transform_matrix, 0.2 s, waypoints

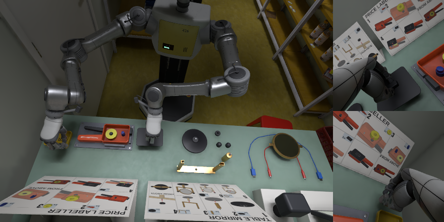R 807 -409 924, 8 -1 -100, 99 -12 8, 6, tips 16 38 134, 26 61 136, 7 58 135, -11 47 60. L 680 -37 889, 0 0 -100, -99 -17 0, 11, tips 16 -35 134, 25 -62 135, 7 -62 135, -11 -46 60. Base. Camera 1022 28 1731, -51 -1 -86, -16 98 8
right matrix: 0.125 0.989 0.083 0.807 0.992 -0.124 -0.010 -0.409 0.000 0.083 -0.997 0.924; gripper: 0.006; thumb: 0.016 0.038 0.134; index: 0.026 0.061 0.136; middle: 0.007 0.058 0.135; ring: -0.011 0.047 0.060
left matrix: 0.168 -0.986 0.001 0.680 -0.986 -0.168 -0.001 -0.037 0.001 -0.001 -1.000 0.889; gripper: 0.011; thumb: 0.016 -0.035 0.134; index: 0.025 -0.062 0.135; middle: 0.007 -0.062 0.135; ring: -0.011 -0.046 0.060
base: 0.000 0.000 0.000

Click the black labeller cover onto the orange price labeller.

right gripper: 0.000; thumb: 0.015 0.051 0.130; index: 0.023 0.048 0.131; middle: 0.007 0.056 0.134
left matrix: 0.158 -0.987 0.001 0.675 -0.987 -0.158 0.000 -0.063 0.000 -0.001 -1.000 0.913; gripper: 0.000; thumb: 0.017 -0.051 0.129; index: 0.024 -0.054 0.133; middle: 0.006 -0.055 0.131
